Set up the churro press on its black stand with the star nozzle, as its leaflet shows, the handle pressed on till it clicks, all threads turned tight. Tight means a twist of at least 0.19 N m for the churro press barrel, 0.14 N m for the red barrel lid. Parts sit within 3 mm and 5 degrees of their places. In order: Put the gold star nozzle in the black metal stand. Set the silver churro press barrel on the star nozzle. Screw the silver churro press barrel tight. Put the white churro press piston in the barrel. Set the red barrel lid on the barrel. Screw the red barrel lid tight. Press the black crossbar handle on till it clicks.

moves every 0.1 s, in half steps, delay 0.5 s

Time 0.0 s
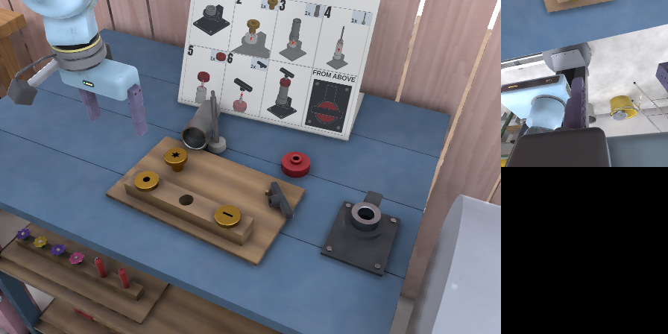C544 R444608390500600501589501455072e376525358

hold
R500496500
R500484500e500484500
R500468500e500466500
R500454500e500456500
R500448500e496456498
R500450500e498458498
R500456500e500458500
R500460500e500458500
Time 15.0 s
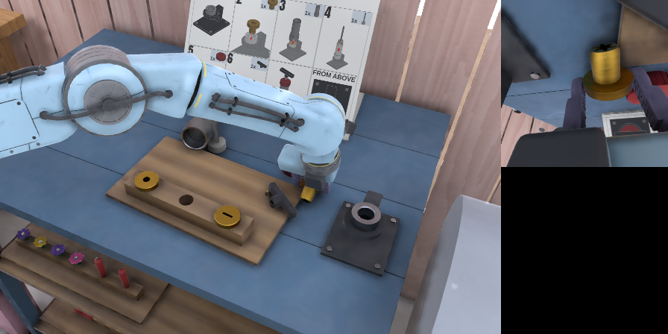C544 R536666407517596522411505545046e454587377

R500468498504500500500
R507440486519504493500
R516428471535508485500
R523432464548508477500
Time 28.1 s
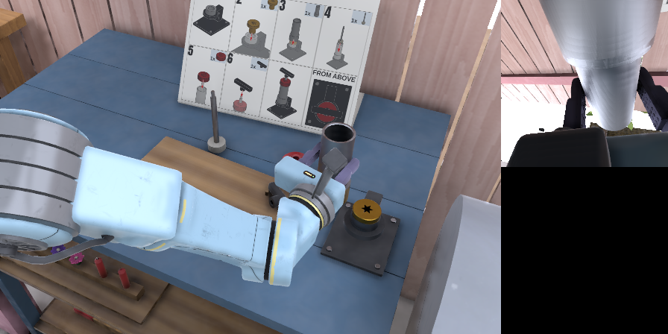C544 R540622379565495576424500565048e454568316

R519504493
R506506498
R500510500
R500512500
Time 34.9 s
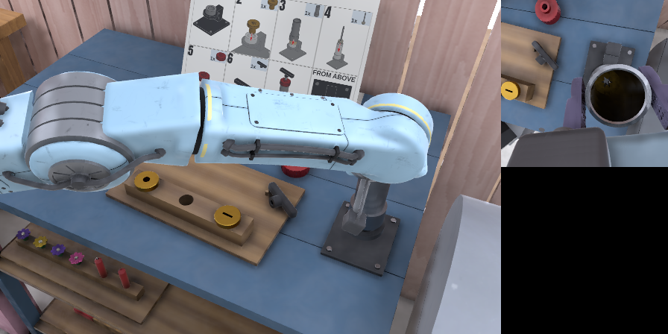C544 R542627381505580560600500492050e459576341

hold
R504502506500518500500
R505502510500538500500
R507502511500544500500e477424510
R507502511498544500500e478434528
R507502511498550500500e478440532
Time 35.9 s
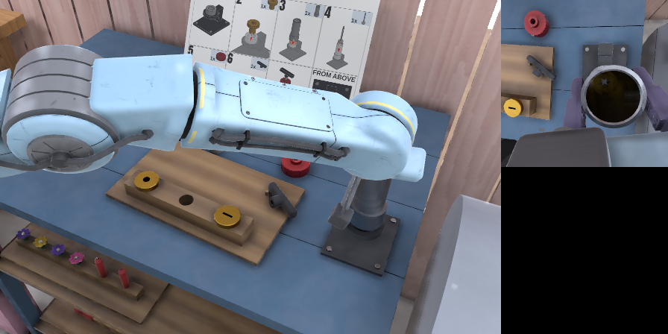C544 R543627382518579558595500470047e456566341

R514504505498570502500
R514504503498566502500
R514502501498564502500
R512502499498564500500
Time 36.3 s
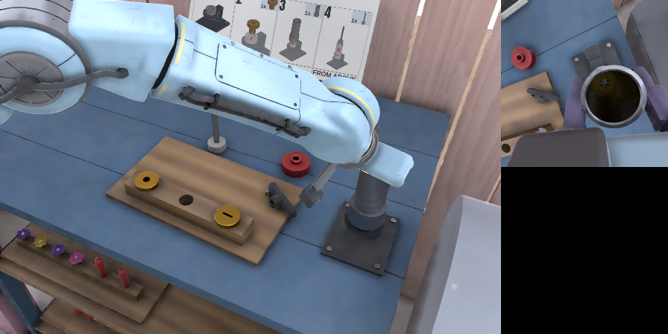C544 R547627383545579541566501425047e450552354

R512502497498564500500
R512500495498564500500
R512498495498564498500
R513498493496564498500
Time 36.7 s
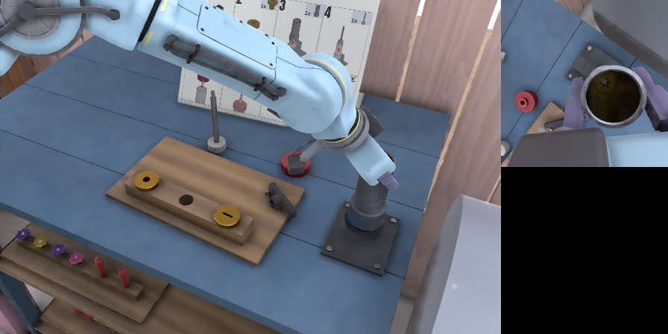C544 R550627384558580517527501404047e446553370

R508498499496540498512
R501496508498500498500
R495500512498464502500
R489500511500442504500
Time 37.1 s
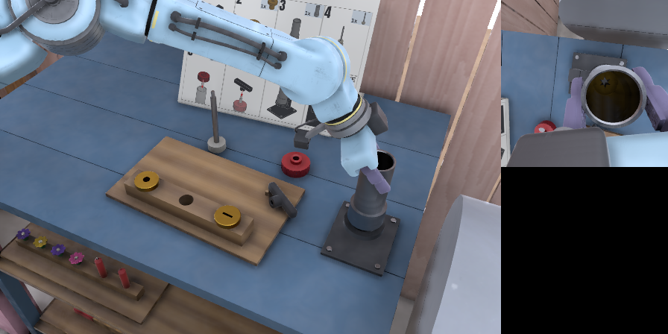C544 R552628382558581489480501402047e444567388

R485502513500434504500
R483502511500430504500e500424446
R481502507500430506500
R480500503500428506500
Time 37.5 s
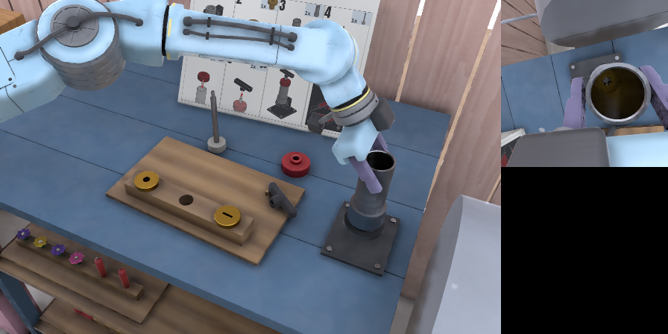C544 R554627382553581474455501411059e446577390

R480498501500426504500
R480498499500424504500
R480498495498422506500
R479498488498416506500
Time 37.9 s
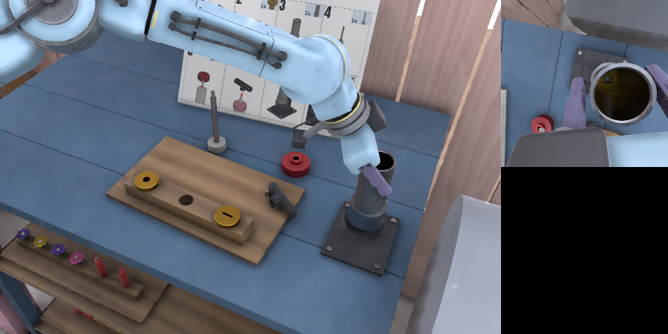C544 R551628385557582500500500400060e444562384

R481502485498416506500
R487502481498430504500
R493502485498444504500
R495502488498452502500
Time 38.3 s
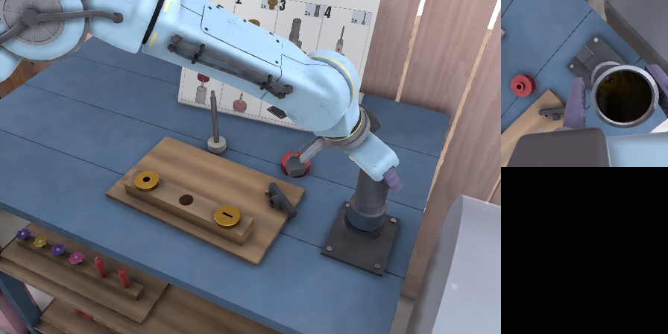C544 R547628385547584528553499415060e448554364

R497504486498456502460
R499500490498472502460
R502502498500492502460
R504500504500518500460
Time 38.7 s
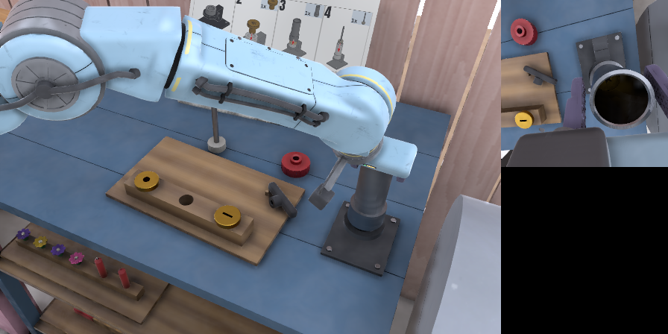C544 R543628383522586547591499458060e454561350

R505500508500540500490
R507500511500550500490
R507500511500554500490e476438530
R511500511500566500500
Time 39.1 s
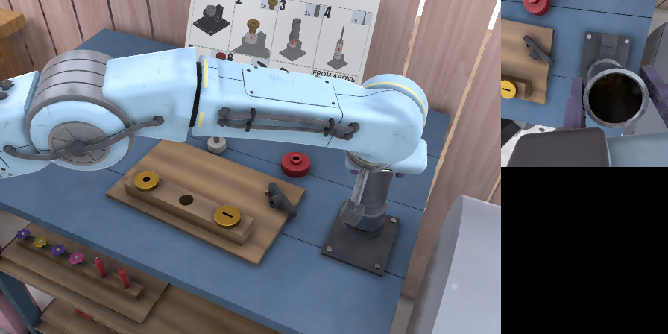C544 R542628380506587549599500488048e459575347

R515500511498578500500
R517500511498584500500
R518500507498582500500
R516502505498580500500
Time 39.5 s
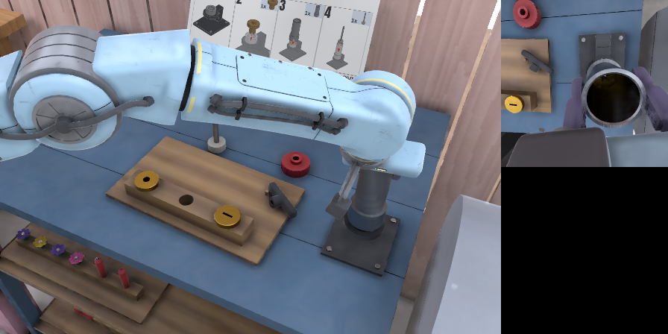C544 R544628382520586546592500460048e455563350

R516500501498578500500
R516500499498578500500
R516500497498578500500
R514498497498570500500
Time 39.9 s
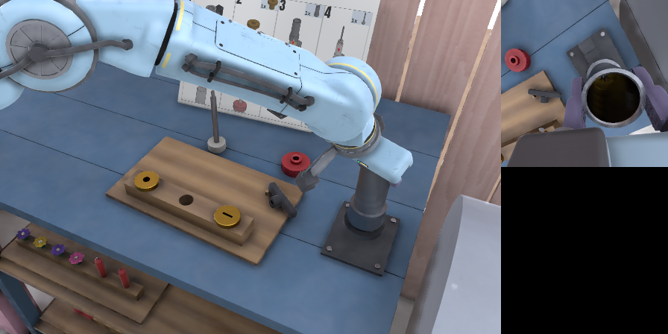C544 R547628383542586529556501417047e449556364

R510498497498554498500
R508498497496546498500
R510498497496546498500
R508498497496542498512
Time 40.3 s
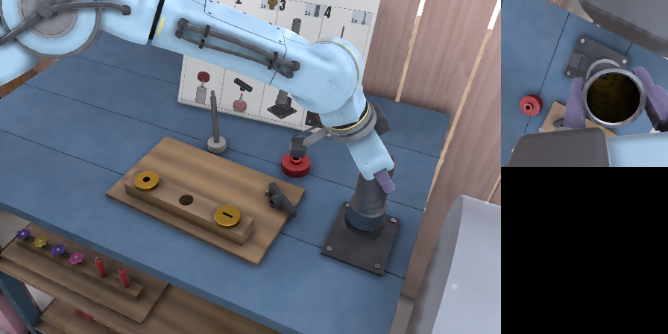C544 R551628383549587501501501400047e447565381

R504498502496516498500
R499500508498484500500
R495498510500456500500
R489498513500438500500
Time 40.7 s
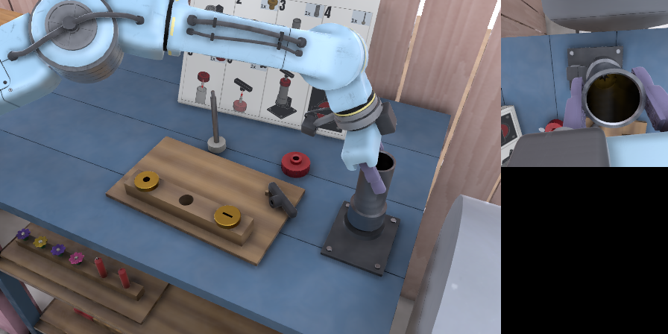C544 R553628382545587482461501408047e450577382

R483500515500428500500
R481500509500426500500
R480500505500426500500e500440448
R478500502500424500500e507452430
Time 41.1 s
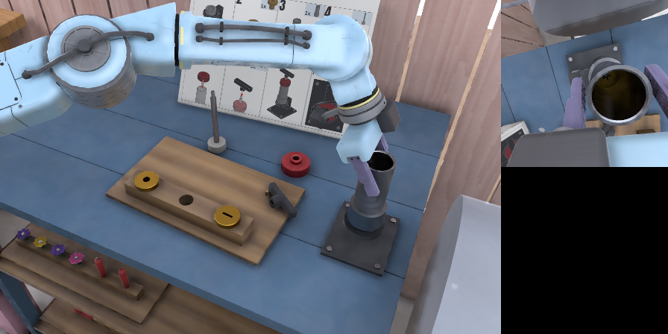C544 R554628382544587478455500411060e450579382

R478500500500422500500
R480498495500422500500
R482500493500420502500
R483500489500416502500
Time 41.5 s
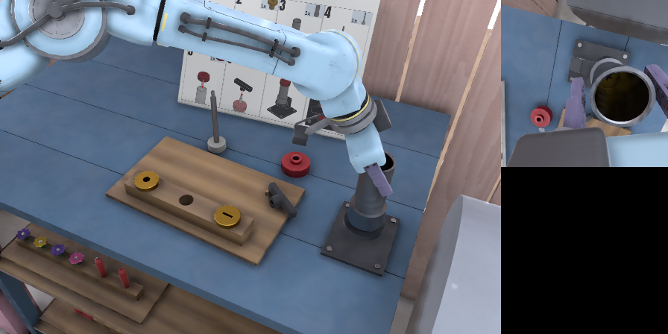C544 R551628385550587502504500400060e447563379

R485500485502422502500
R489500483502436500500
R493502485500448500500
R495502488500452502500
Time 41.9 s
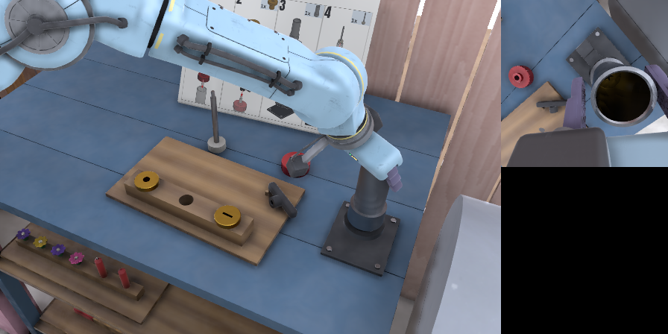C544 R546628385541587529558500419060e449555363

R499502488500462502460
R503502492500480502460
R504500502500504500460
R503502508500530500460
